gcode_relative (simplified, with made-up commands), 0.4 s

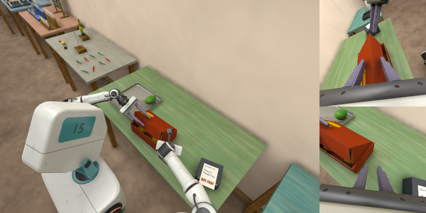R 509 -67 155, 54 31 -78, 49 -87 0, 29. L 505 166 173, 26 -80 -54, -94 -7 -34, 52. Base. Camera 78 -410 1046, 48 50 -72, 72 -69 0

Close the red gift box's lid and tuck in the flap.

T1 G91 G1 X0.2 Y0.3 Z-0.2 A0.0 B-0.2 C0.1 S28.5
T2 G91 G1 X-16.5 Y-1.8 Z-34.8 A1.4 B-14.9 C0.2 S51.0
